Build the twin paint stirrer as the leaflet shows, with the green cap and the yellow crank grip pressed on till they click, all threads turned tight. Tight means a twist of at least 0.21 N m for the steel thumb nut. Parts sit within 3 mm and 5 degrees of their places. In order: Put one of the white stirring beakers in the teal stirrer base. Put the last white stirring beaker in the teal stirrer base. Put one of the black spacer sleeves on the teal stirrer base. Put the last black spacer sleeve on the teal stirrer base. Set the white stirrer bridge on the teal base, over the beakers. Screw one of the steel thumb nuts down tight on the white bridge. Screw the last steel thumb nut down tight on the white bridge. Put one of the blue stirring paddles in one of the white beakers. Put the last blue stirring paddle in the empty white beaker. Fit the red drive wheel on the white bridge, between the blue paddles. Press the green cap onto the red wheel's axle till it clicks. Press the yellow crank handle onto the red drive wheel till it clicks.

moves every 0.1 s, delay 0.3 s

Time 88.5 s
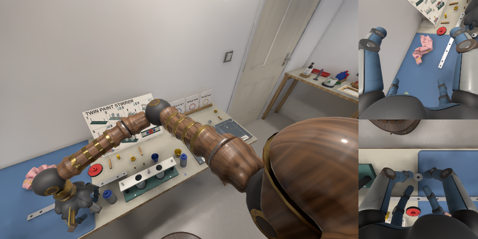C543 R398684295500600500404500528043t500469679i531500679m500532679r469500679e481591354 L320617278515554583599488490195t500610679i610500679m500390679r390500679e369633152

R501504500t500505500i494500500m500495500r505500500
R501501499t500505500i494500500m500495500r505500500e497499498
Rt500506500i494500500m500495500r505500500e496497498
Rt500501500i499500500m500497500r501500500
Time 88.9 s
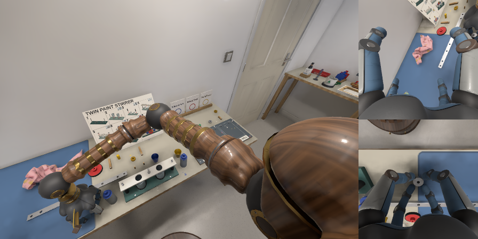C543 R398690295500600500404500528032t500475679i526500679m500526679r474500679e481595353 L320617278515554583599488490195t500610679i610500679m500390679r390500679e369633152

Rt500505497i493500496m500493496r507500496
Rt500509494i486500492m500486492r514500492
Rt500513492i481500489m500482489r519500489
Rt500512493i482500490r517500490
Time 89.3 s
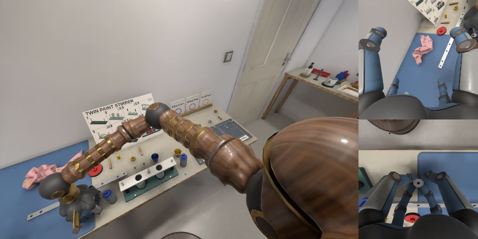C543 R398690295500600500404500528025t500479680i522500680m500523680r477500680e481594353 L320617278515554583599488490195t500610679i610500679m500390679r390500679e369633152

Rm501483491
Rt500511494i483499491
Rr517501491
hold
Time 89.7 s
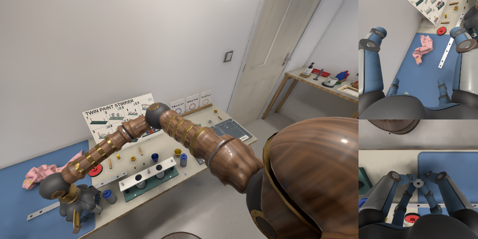C543 R398690295500600500404500528022t500480678i521501678m499522678r479500678e481594353 L320617278515554583599488490195t500610679i610500679m500390679r390500679e369633152

R501497500
R501485500
R502471500
R503459500501497502500e504478508
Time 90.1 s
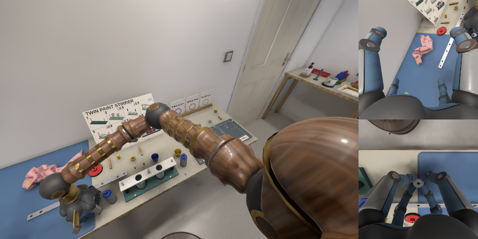C543 R398690295500600500404500528022t500480678i521500678m500522678r479500678e481594353 L320617278515554583599488490195t500610679i610500679m500390679r390500679e369633152

R506453501502494505500e507472511
R509456503503491508500e513473514
R514464506504488509500e519478516
R518471508504486509500e525482518
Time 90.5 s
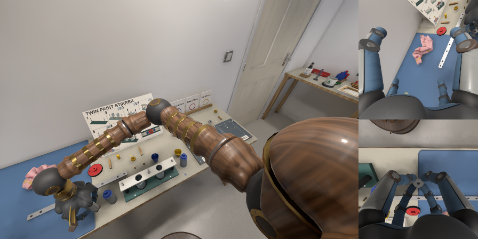C543 R398679295499600501404498526022t500480678i521500678m500522678r479500678e482588355 L320617278515553583599488490195t500610679i610500679m500390679r390500679e369633152

R520476510504485508500e525482516
R522480512504484504500e525483515
R524482513504483500500e522483512
R525486513503483499500e522484511
